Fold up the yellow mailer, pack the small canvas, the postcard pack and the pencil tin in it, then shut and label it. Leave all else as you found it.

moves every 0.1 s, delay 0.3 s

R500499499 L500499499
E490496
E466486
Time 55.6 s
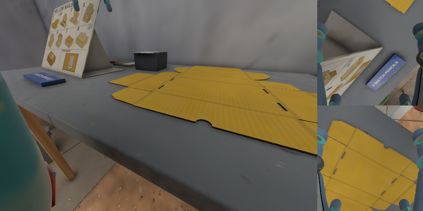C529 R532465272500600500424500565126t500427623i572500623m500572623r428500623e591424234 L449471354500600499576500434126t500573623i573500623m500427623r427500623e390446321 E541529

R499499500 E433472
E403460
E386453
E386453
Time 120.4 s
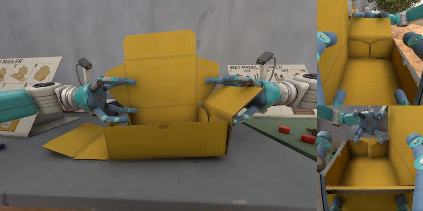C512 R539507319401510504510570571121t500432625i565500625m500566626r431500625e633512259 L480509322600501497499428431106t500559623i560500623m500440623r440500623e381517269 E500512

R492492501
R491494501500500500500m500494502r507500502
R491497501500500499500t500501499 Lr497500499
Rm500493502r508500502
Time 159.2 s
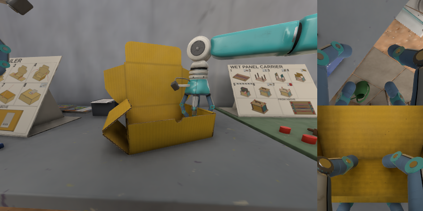C512 R535527344501600500542499591044t500471623i529500623m500529623r471500623e591475300 L424493292500600500598500480064t500538623i539500623m500462623r461500623e367440249 E500512

Rt500505500i495500500m500494500r505500500
R500499499t500505500i495500500m500494500r506500500
Rt500505500i495500500m500494500r506500500
Rt500505500i494500500m500494500r506500500
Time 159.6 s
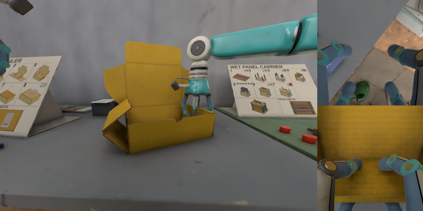C512 R535526344501600500542499591031t500478623i523500623m500522624r477500623e591475300 L424493292500600500598500480064t500538623i539500623m500461623r461500623e367440249 E500512

Rt500505500i494500500m500493500r506500500
Rt500505500i494500500m500498499r506500500
Rt500500499i494500500
Rt500513492i482500489m500479488r519500489
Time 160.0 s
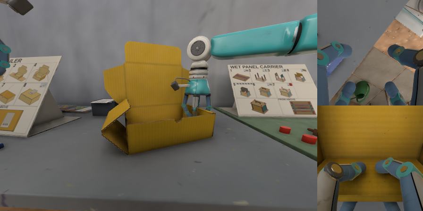C512 R535527344501600500542499591019t500484623i517500623m500516624r483500624e591475300 L424493292500600500598500480064t500538623i539500623m500461623r461500623e367440249 E500512

Rt500525483i467500473m500464472r534500473
Rt500531474i460500457m500457457r541500457
Rt500530476i461500460m500459459r539500460
Rt500529476
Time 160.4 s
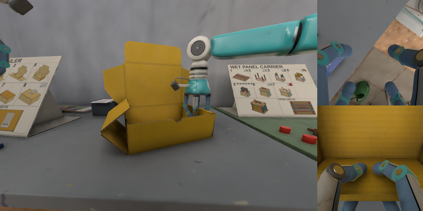C512 R535527344501600500542499591014t500486623i513500624m500514623r487500624e591475300 L424493292500600500598500480064t500538623i539500623m500461623r461500623e367440249 E500512

Rt500528477r539500460
R500498498
R500498490500504501500
R501498481500507501500
R501499476500509500500
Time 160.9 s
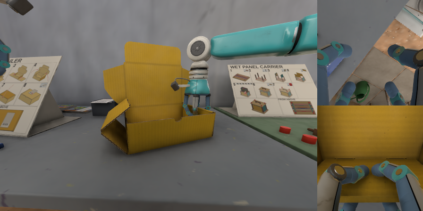C512 R535527344501600501543499591010t500489622i512500623m500512623r488500623e591475300 L424493292500600500598500480064t500538623i539500623m500461623r461500623e367440249 E500512

R501499475500510500500
R500498476500509501500
R500498478499508501500
R499498486499505500500
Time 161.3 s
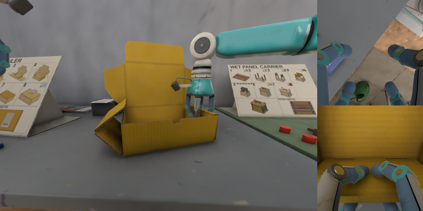C512 R535527337501600501551499586010t500489622i512500623m500512623r488500623e595475299 L424493292500600500598500480064t500538623i539500623m500461623r461500623e367440249 E500512

R499498494500502500500e502497499
Re500497500
hold
R500499498
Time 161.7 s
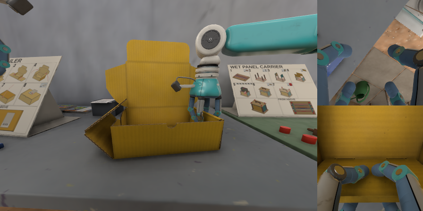C512 R535527328501600500560499580010t500489622i512500623m500512623r488500623e599475297 L424493292500600500598500480064t500538623i539500623m500461623r461500623e367440249 E500512

R500499490500504501500
R499498481500508501500
R499498477500509500500t500528478i461500459m500459460r539500459
R499499479500508500500t500522484i467500471m500466472r533500471
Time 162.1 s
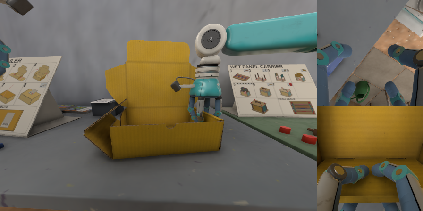C512 R535527328501600501560499580010t500489622i512500623m500512623r488500623e599474297 L424493292500600500598500480064t500538623i539500623m500461623r461500623e367440249 E500512

R499499487t500508496i487500493m500486493r513500493
Rt500499500i501500500m500501500r499500500
Rt500498500i502500500m500502500r498500500
Rt500497500i503500500m500503500r497500500
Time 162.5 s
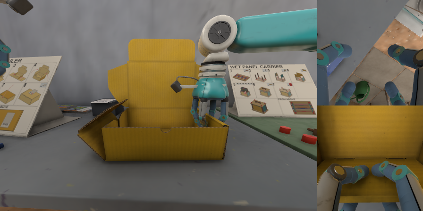C512 R534527320501600501570499572010t500489622i512500623m500512623r488500623e602474296 L424493292500600500598500480064t500538623i539500623m500461623r461500623e367440249 E500512

Rt500497499i504500499m500504499r497500499
Rt500487500i514500499m500514499r486500499
Rt500483500i517500499m500517499r483500499
Rt500489501i512500500m500512500r488500500
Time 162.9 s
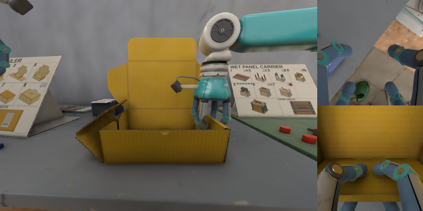C512 R534527319501600501570499571016t500485622i515500623m500515623r485500623e602474296 L424493292500600500598500480064t500538623i539500623m500461623r461500623e367440249 E500512

Rt500497501i505500501m500505501r495500501
Ri500500501m500500501
hold
Rr501500500
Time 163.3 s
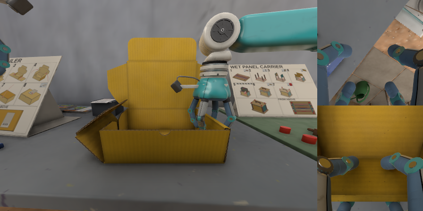C512 R534527319501600501570499571045t500470622i529500622m500529622r471500622e602474296 L424493292500600500598500480064t500538623i539500623m500461623r461500623e367440249 E500512

hold
R500496499
R500486499
R500474500 L501499500500501498500
R498464500 L508504506502507492500
R495461499500499500500t500505500i496500500m500496500r504500500 L517509512504514485500
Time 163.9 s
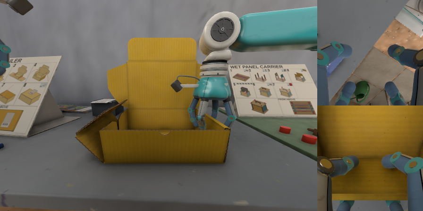C512 R534526319501600501570499571044t500472623i529500623m500529623r471500623e602474296 L424493292500600500598500480064t500538623i539500623m500461623r461500623e367440249 E500512

R487472498502490500500i495500500m500495500r505500500 L523513516506519480500
R478487498504481500500t500505500i495500500m500495500r505500500 L526515518507521478500
R472497498504477501500t500501500i499500500m500499500r501500500e479497507 L526516519507521477500
R471502498504476501500t500508497i490500496m500490496r510500496 L526516519507521476500
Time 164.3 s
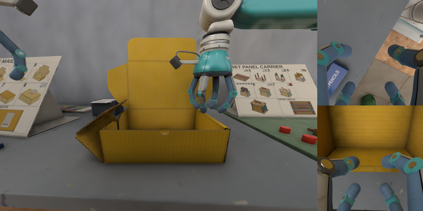C512 R533511319500600501568499573040t500474623i527500623m500527623r473500623e601467296 L430496296516599503593486466064t500538623i539500623m500461623r461500623e366441249 E500512

R475511498504480501500t500501500i497500500m500497500r503500500 L522518519506517475500e499514511
R481520498503486501500t500506498i491500497m500491497r509500497 L517521519506512474500
R490532499502492500500t500498502i502500502m500502502r498500502 L511523519505504471500
R497540499t500498501 L506525519503498470500
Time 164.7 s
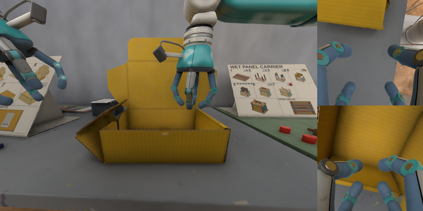C512 R521511318498600507540494592027t500480622i521500622m500521622r479500622e593466299 L442503305550586503568462437064t500538623i539500623m500461623r461500623e365447252 E500512

R500537499 L502523517502495473500
R500529499 L501519513502496478500
R500523498i501500500m500501500 L501510507501498487500
R500519499
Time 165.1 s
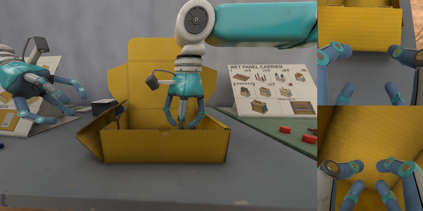C512 R517526318497600509530492595028t500479623i520500623m500520623r480500623e589473300 L447513314582558505545442432064t500538623i539500623m500461623r461500623e363458256 E500512

R501510499 L501498499
hold
R501506500 L500500500500500500500
Rt500498501
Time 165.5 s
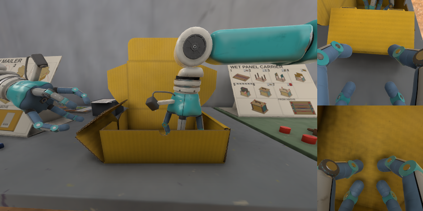C512 R516535318497600509530492595029t500479623i522500623m500521623r479500623e589480301 L447517318589544509538436433064t500538623i539500623m500461623r461500623e362467258 E500512

L502500499500500499500
Rr498500501 L509506500500500495500
Rt500498502 L517512500501500490500
Rt500497502 L524511501501501487500e505526513
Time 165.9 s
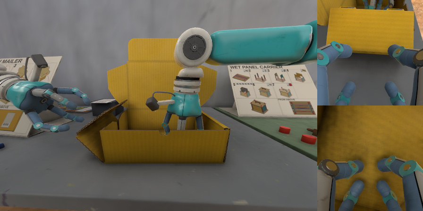C512 R517535318497600509530492595029t500479622i522500623m500522623r479500623e589480301 L447517317590544509538436433064t500538623i539500623m500461623r461500623e362467258 E500512

L527506502501502487500e509526517
L528497503501503489500
Rr497500502 L526488503501504491500
Rt500496503 L525484503500505493500
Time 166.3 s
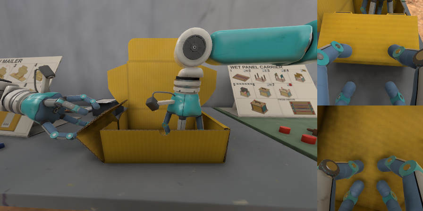C512 R517535318497600509530492595028t500480622i522500623m500522623r479500623e589480301 L457522318596527508525432431064t500538623i539500623m500461623r461500623e364478263 E500512

L524484502500504498500
Rt500495503 L518489501500502512500
L512494500500501525500r502500500
Rr496500501 L509496500500501531500r501500500
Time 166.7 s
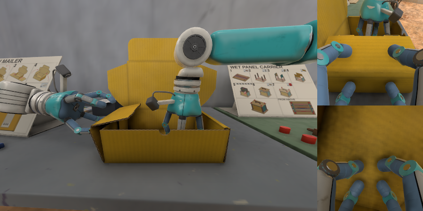C512 R517535318497600509530492595028t500480623i522500623m500522623r479500623e589480301 L467517319598518502514430430064t500538623i539500623m500461623r460500623e367482268 E500512

Rt500494502 L508499501500500532500e526446517
L508500502500500532500m500501500e533448517
Rt500493502 L508501503500500532500
L508503504500500532500
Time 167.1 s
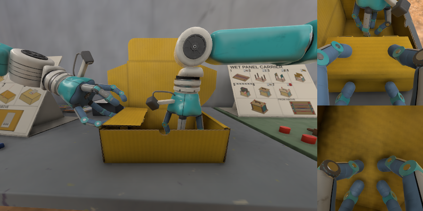C512 R517535318497600509530493595028t500480623i522500623m500522623r479500623e589480301 L472515319585552500537439430064t500538623i539500623m500461623r461500623e374465275 E500512

Rt500493503r496500502 L507506505500499532500
L507510506500499532500
Rr495500502 L506514507500500531500e569474513
Rt500492503 L505518507501500525500
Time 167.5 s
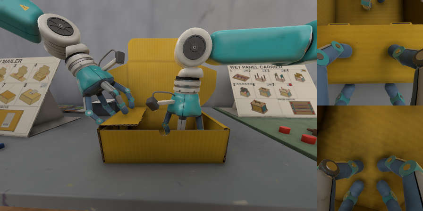C512 R517535318497600509530493595029t500480622i522500623m500522623r479500623e589480301 L475518320552586500561463430064t500538623i539500623m500461623r461500623e391443282 E500512

L503518506501500519500t500496500i496500500r505500500
L499514503500500511500t500495500i499500500
Rt500492503 L496508501499500506500t500501500i501500500r505500500
Rt500491503 L495504500500500504500t500502500i502500500r506500500
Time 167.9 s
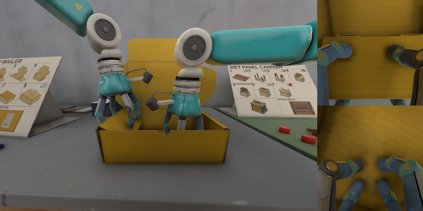C512 R516535318497600509530493595029t500479623i522500623m500522623r479500623e589480301 L476525323512599500571492430064t500538623i539500623m500461623r461500623e419431288 E500512

L495502500500500503500r506500500
L496502500500500503500r506500500
Rr494500502 L496502500500500503500r506500500
L497501500500500503500r506500500
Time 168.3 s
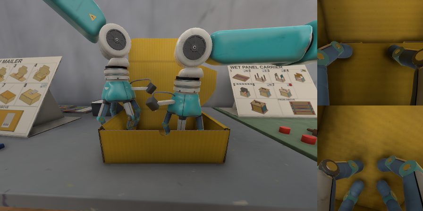C512 R517535318497600509530493595029t500479623i522500623m500522623r479500623e589480301 L474529324502600500572498430063t500538623i539500623m500461623r468500623e426432290 E500512

L497501500500500503500r506500500
Rt500491503 L498501500r506500500
L500501500500501501500r506500499
Rt500490504 Lr506500499
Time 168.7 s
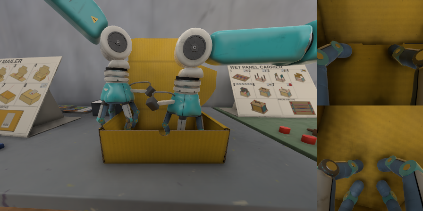C512 R517535318497600509530492595029t500479623i522500623m500522623r479500623e589480301 L472530324498600500572501430064t500538623i539500623m500461623r475500624e428432290 E500512

R501504499 L500501500r506500500
R501493499
R500479498r495500502 Lr505500500
R499461498t500499500r501500500 Lr505500500
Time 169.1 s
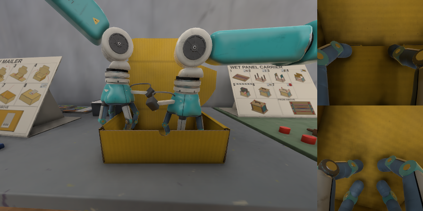C512 R517535318497600509530492595030t500478623i522500623m500522623r478500623e589480300 L472530324496600500571502430064t500538623i539500623m500461623r482500623e429433290 E500512

R498451496501501501500t500513498i496500500m500496500r508500499e501470499 L500499498r505500500
R497455487505504504500t500514497i495500500m500495500r510500498e506472497 Lt500499500i499500500m500501500r501500499
R494463476509508508500t500512498i495500500m500495500r509500499 Lt500485496i479500495m500521494r519500488
R490473469512512511500t500507498i495500500m500495500r507500499 Lt500472489i461500484m500538483r533500473
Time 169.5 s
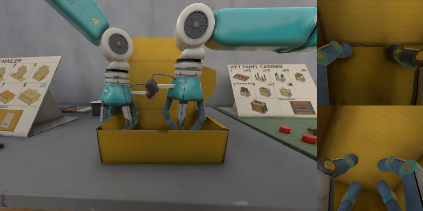C512 R516523317497600509530492595037t500471626i522500623m500522623r474500625e589475300 L472531324496600500571502430064t500539623i539500623m500461623r486500624e429433290 E500512

R483481468514513512500t500503499i498500499m500498499r503500499 Lt500466483i455500473m500544472r538500461
R470490474510513511500t500508496i489500495m500489495r511500495 Lt500477488i466500479m500529481r528500472
R457497481505512508500t500501500i497500500m500497500r502500500 Lm500513494r528500471
R450502488502510506500t500505498i492500497m500492497r508500497 Lt500481489
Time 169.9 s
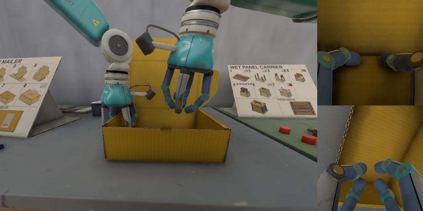C512 R513509307486596525545483588017t500486623i516500623m500516623r484500623e591466299 L472531323496600500571502430023t500523619i524500620m500487614r498500617e429433290 E500512

R448503493501509506500t500509495i486500492m500486492r514500492
R449504499500507506500t500498501i502500501m500502501r498500501 Lm500513491
R452504504500505505500m500505503
R462503505500504504500e469503497
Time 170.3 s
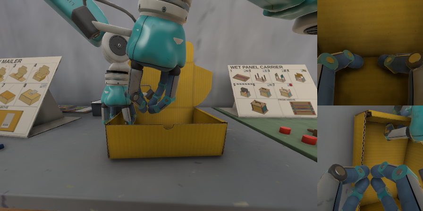C512 R490509300480591536562484577002t500492621i507500620m500507620r493500620e570465302 L472531323496600500571503430017t500523619i521500619m500492614r497500618e429433290 E500512

R472502504500503503500i503500502r497500502e479501497
R486500502e488502498
R496499500500500501500e496499499
Re500500500
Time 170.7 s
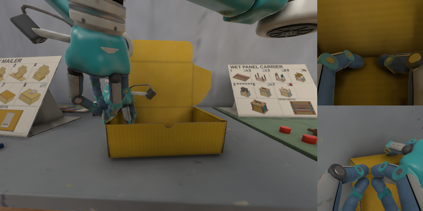C512 R474510302477590537568488573010t500488623i512500622m500512623r488500622e557466301 L472531323496600499571502430017t500523619i521500619m500492614r497500618e429432290 E500512

R500499499
R501500499
R505506501500497500500
R509512503500494501500
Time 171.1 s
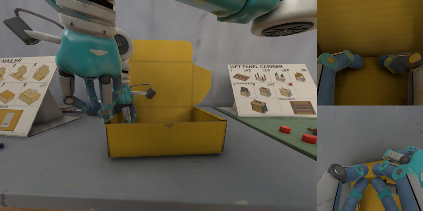C512 R472510303476590537568489572011t500488623i513500623m500512623r487500623e554466300 L472531323496600500571503430017t500523619i521500619m500492614r497500618e429432290 E500512

R507511503 L500499500
R504509500 L500500499
R503508500 L499501498
R504509500r495500502 L500501499
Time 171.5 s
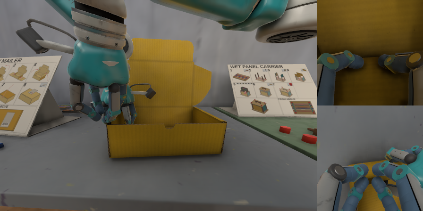C512 R474514304473590535564489576011t500488623i513500623m500512623r489500623e557468301 L472531324496600500571503430018t500523619i520500619m500492614r497500618e429432290 E500512

R504509501r493500503 L500500499
R504511501500500499500r490500504 L500500498
R505513501m500502501r488500505 L500501499
R505514501m500503502r486500506 L500502499
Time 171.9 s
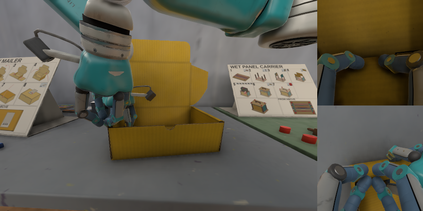C512 R475516304473589536564489576010t500488623i513500623m500511622r494500620e559470302 L472532324496600500571503430018t500523619i519500619m500492614r497500618e429433290 E500512

R505514501m500504503r484500507
Rr483500508
Rm500505504r481500509
Rm500506504r479500509
R505513501498500498500r477500509
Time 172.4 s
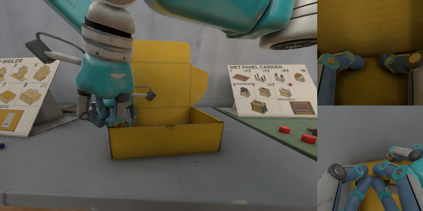C512 R475517304472589537564489576009t500488623i513500623m500510621r495500619e560471302 L472532324496600500571503430018t500523619i519500619m500492614r497500618e429433291 E500512

R504509500499497498500m500507504r476500510
R502504499499495499500m500508504r474500510
R501498499499497499500m500508504r472500510
R500494500r471500509
R501492500m500502501r472500507
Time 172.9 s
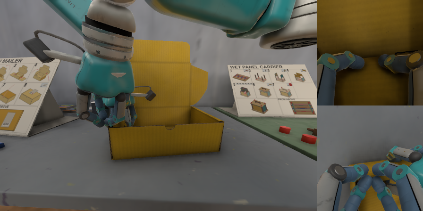C512 R475516304471589536561488578010t500488623i513500623m500511622r495500620e560471302 L472532324496600500571503430018t500523619i519500619m500492614r496500618e429433291 E500512

R503493500m500497498
R503496500m500496498
Rm500496498r485500503
Rr488500502
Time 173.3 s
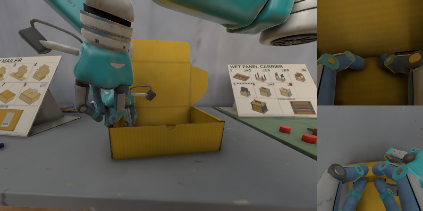C512 R475513304471589535560489579016t500488623i513500623m500517625r482500626e560469302 L472532324496600500571503430018t500523619i519500619m500492614r496500618e429433291 E500512

Rr491500502
R501500499r493500502
R502497499r495500501
R502493499500499500500r505500498
R502495500r512500496
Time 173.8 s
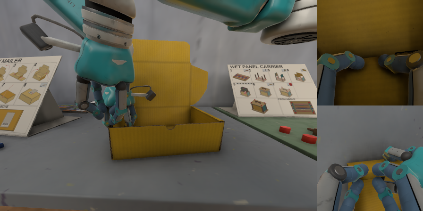C512 R475512304471589535560489579012t500487623i513500623m500513623r478500626e560469302 L472532324496600500571503430018t500523619i519500619m500492614r496500618e429433291 E500512

R501500501r512500496
R501505501r509500497
R500507500e500501500
R500508500
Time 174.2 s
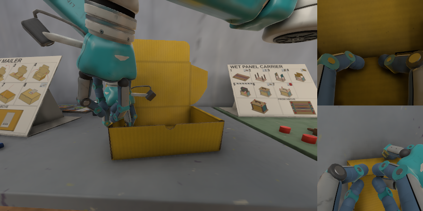C512 R476511304471589534559489580012t500487623i513500623m500513623r481500625e561468302 L472532324496600500571503430018t500523619i519500619m500492614r496500618e429433291 E500512

R500508500
R501509500
R501510500r497500502 L500502499
R501511501r493500504
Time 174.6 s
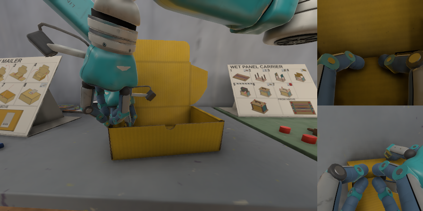C512 R476515304471589534559489580012t500487623i513500623m500513623r489500622e562469302 L472532324496600500571503430018t500523619i519500619m500492614r496500618e429433291 E500512

R501511502r489500507
R501510503r485500509
R501511503r482500511
Rr479500512
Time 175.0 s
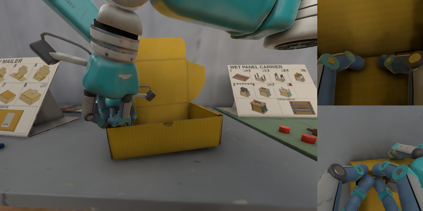C512 R477517304471589534559489580012t500488623i513500623m500513623r498500616e562471303 L472532324496600500571503430017t500522619i519500619m500492614r496500618e429433291 E500512

Rt500499501r476500513
R500511504r473500513
Rr470500513
Rr467500514 Lt500483491i476500484m500511492r528500472
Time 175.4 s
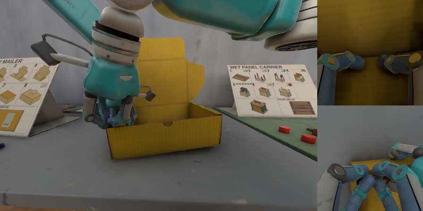C512 R477517304470589534559489580012t500488623i513500623m500513623r499500616e563471303 L472532324496600501571503430017t500522619i519500619m500492614r496500618e429433291 E500512

R501511504r464500514 Lt500489495i483500490m500504498r522500481
Rr461500514 Lt500495498i491500495m500496502r516500488
R502512504r459500514 L501501499t500499500i496500498m500491504r512500492
R502513504r458500513 Lt500501501i501500500m500489505r509500495
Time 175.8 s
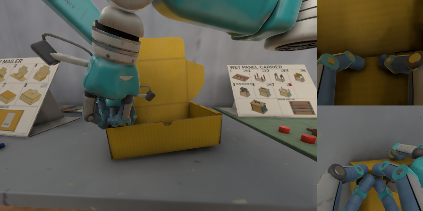C512 R477517304470589534559489580012t500487623i513500623m500513623r499500617e563471303 L472532324496600501571503430017t500522619i519500619m500492614r496500618e429433291 E500512

R502514504r456500513 Lt500502501i503500501m500489505r506500497
R502514504r455500512 Lt500502501i504500501m500492503r504500498
Rr454500511 Lt500502500i504500501m500494501r502500499
Rr453500511 Li504500501m500496501r501500500
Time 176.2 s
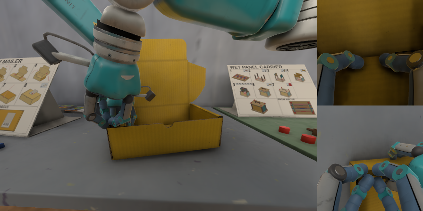C512 R477517304470589534559489580013t500487623i513500623m500513623r498500618e563471303 L472532324496600500571503430028t500525620i520500619m500483618r496500618e429433291 E500512

Rr453500511 Lt500494499i496500500m500504500r507500500
Rr453500510 Lm500504500
Rr452500510 Li496500499r506501499
Lt500496499i499500500r506501497
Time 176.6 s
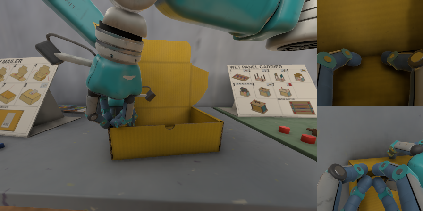C512 R478517304470589535559489580013t500487623i513500623m500513623r495500619e564471303 L472532324496600500571503430038t500528621i525500620m500476620r496500618e429433291 E500512

Rr451500510 Lt500497499r505501498
R501513502499501499500 L500500500t500499499r502500499
R501512503499502499500 L500499500t500501500i501500500m500499500r499500500
Rt500501500r451500509 L500498500t500502500i502500500m500497500r498500500
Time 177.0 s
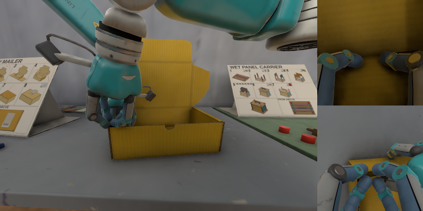C512 R477517305470589535559489580013t500487623i513500623m500513623r494500619e563471303 L472532324496600500571503430032t500526622i522500621m500480620r497500621e429433291 E500512

L500494500500499500500t500502500i502500500m500498500r498500500
L500483503500497499500
L500471507500495499500i499500500r499500500e494487492
L500463509501494498500t500499500i498500500e494484489
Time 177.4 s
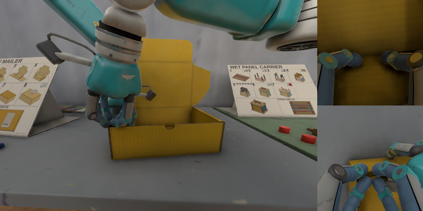C512 R477517305470589535560490579012t500487624i513500623m500513623r493500619e563471303 L472531324496600500571503430036t500528622i523500621m500479620r495500621e429433291 E500512

L499461508501493498500t500497500r500500499e493484488
L493474505500495502500t500496500
L488490502499498506500i501500500m500498501r495500500
L491503500499500505500t500500501i503500502m500496502r485500502
